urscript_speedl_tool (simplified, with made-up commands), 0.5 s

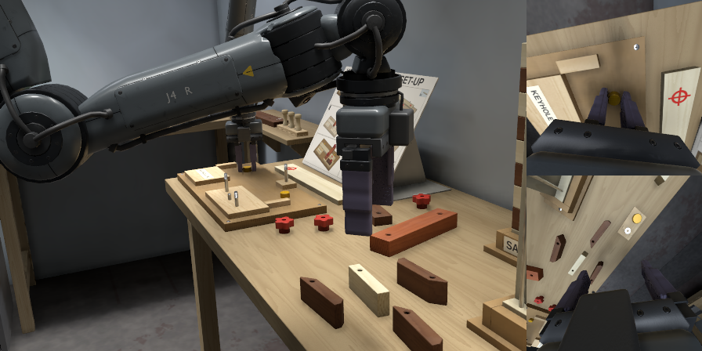R 110 223 636, 0 100 0, -41 0 -91, 94. L -68 390 1514, 1 100 0, 100 -1 1, 26. Base. Camera 1222, -2 27 96, 100 6 0

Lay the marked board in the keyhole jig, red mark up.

right: speedl(in_tool([0.000, 0.000, 0.000, 0.00, 0.00, 0.00]), a=5)
right: rq_move(0)
left: speedl(in_tool([-0.003, 0.003, -0.030, 0.00, 0.00, -0.02]), a=5)
left: rq_move(53)
set_base([0.000, 0.000, 0.000])
